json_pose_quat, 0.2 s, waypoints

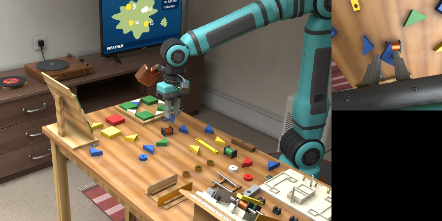R 581 -184 80, 0 1 -100, 100 7 0, 25. Base. Camera 1343 897 702, -51 -75 -42, -84 55 3
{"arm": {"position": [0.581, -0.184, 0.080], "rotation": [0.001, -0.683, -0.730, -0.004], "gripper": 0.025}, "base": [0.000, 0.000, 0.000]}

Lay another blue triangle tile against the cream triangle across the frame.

{"arm": {"position": [0.574, -0.252, 0.083], "rotation": [-0.001, -0.674, -0.739, -0.001], "gripper": 0.015}}
